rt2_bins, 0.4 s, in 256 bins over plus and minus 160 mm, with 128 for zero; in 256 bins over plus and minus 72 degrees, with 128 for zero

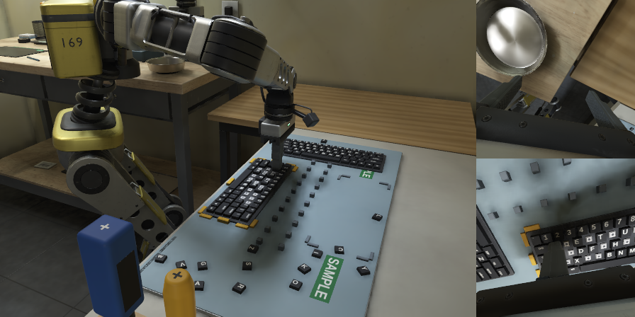R 360 -283 31, 0 0 -100, -69 -72 0, 0. L 278 316 235, 0 0 -100, 87 -50 0, 110. Base. Camera -3 -1070 452, 29 86 -43, 95 -32 0

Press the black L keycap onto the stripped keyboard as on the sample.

0 146 85 137 128 128 122 213 128 128 128 128 128 128 0 128 128 128
